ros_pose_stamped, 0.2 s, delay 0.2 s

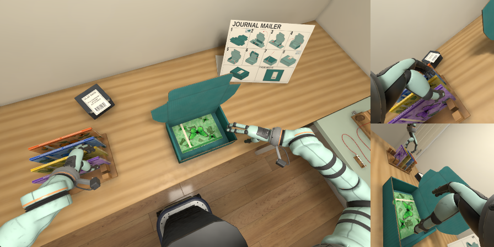R 429 -274 191, 31 30 -90, 64 64 43, 81, tips 12 -10 103, 18 88 105, 4 89 105. L 526 235 195, 7 -21 -98, -100 -3 -6, 44, tips 13 -11 104, 18 -68 105, 3 -68 105. Base. Camera 344 30 774, 31 -21 -93, -37 -93 9
right_pose: {position: {x: 0.4291, y: -0.2743, z: 0.1913}, orientation: {x: 0.375, y: 0.901, z: 0.201, w: 0.086}}
right_gripper: {position: 0.0806}
right_thumb: {thumb_x: 0.0125, thumb_y: -0.0104, thumb_z: 0.1030}
right_index: {index_x: 0.0175, index_y: 0.0880, index_z: 0.1046}
right_middle: {middle_x: 0.0038, middle_y: 0.0893, middle_z: 0.1053}
left_pose: {position: {x: 0.5265, y: 0.2350, z: 0.1951}, orientation: {x: 0.711, y: -0.694, z: 0.098, w: 0.051}}
left_gripper: {position: 0.0437}
left_thumb: {thumb_x: 0.0129, thumb_y: -0.0114, thumb_z: 0.1045}
left_index: {index_x: 0.0178, index_y: -0.0676, index_z: 0.1053}
left_middle: {middle_x: 0.0034, middle_y: -0.0676, middle_z: 0.1050}
base: {forward: 0.0000, left: 0.0000, turn_left: 0.000}

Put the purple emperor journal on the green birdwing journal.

right_pose: {position: {x: 0.4293, y: -0.2742, z: 0.1913}, orientation: {x: 0.375, y: 0.901, z: 0.200, w: 0.086}}
right_thumb: {thumb_x: 0.0127, thumb_y: -0.0097, thumb_z: 0.1039}
right_index: {index_x: 0.0175, index_y: 0.0884, index_z: 0.1041}
right_middle: {middle_x: 0.0040, middle_y: 0.0898, middle_z: 0.1055}
left_pose: {position: {x: 0.5334, y: 0.3266, z: 0.2014}, orientation: {x: 0.715, y: -0.688, z: 0.096, w: 0.084}}
left_gripper: {position: 0.0438}
left_thumb: {thumb_x: 0.0130, thumb_y: -0.0114, thumb_z: 0.1047}
left_middle: {middle_x: 0.0033, middle_y: -0.0684, middle_z: 0.1051}
base: {forward: 0.0001, left: 0.0001, turn_left: 0.000}
